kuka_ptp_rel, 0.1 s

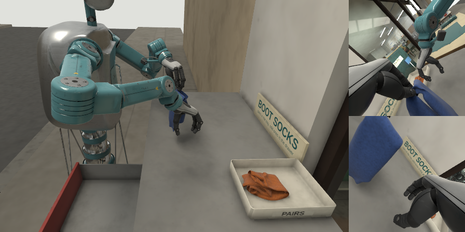R joints 60 87 -65 131 57 -51 39, 421 -325 951, 0 0 -100, 97 26 0, 51, tips 15 14 124, 21 80 125, 4 80 125. L joints 59 0 -57 113 31 -73 24, 412 -169 1066, 21 -37 -91, -45 79 -42, 0, tips 16 -37 126, 17 -52 126, 5 -46 124. Torso joints 309. Base. Camera 265 -1031 1401, 14 87 -47, 99 -14 2

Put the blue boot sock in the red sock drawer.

R: PTP_REL {A1 0.03, A2 -0.19, A3 0.01, A4 -0.17, A5 0.04, A6 -0.10, A7 -0.08}
R: GRIP(50.3)
L: PTP_REL {A1 0.00, A2 0.05, A3 0.05, A4 -0.15, A5 0.11, A6 0.13, A7 -0.10}
SET_base({forward -28.0, left 3.5, turn_left -0.94})
